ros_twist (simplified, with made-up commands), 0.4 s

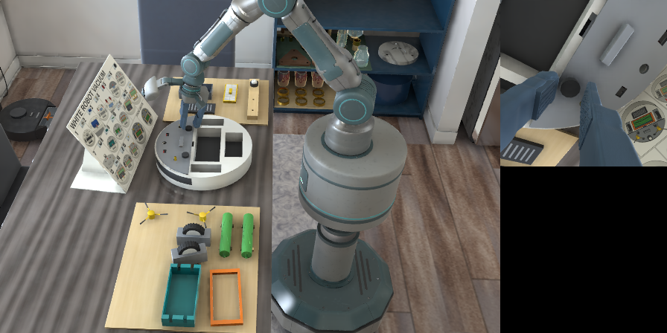R 571 -109 856, 19 6 -98, 93 30 20, 31. Base. Camera 337 1475 2103, 0 -74 -67, -100 -2 2

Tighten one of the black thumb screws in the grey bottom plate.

twist: {linear: {x: -0.017, y: 0.018, z: -0.006}, angular: {x: 0.00, y: 0.00, z: 2.03}}
gripper: {position: 0.031}
cmd_vel: {linear: {x: 0.000, y: 0.000}, angular: {z: 0.000}}
